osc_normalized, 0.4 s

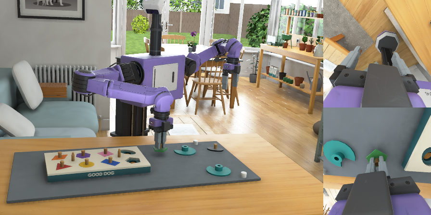R 399 -334 55, 0 0 -100, -24 -97 0, 13. L 350 280 228, 0 0 -100, 0 -100 0, 94. Base. Camera 1431 -1553 658, -62 74 -26, 75 66 5

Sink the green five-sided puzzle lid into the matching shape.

[0.057, -0.450, 0.158, 0.006, -0.005, -0.300, 0.99, 0.000, 0.000, 0.000, 0.000, 0.000, 0.000, -1.00, 0.000, 0.000, 0.000]
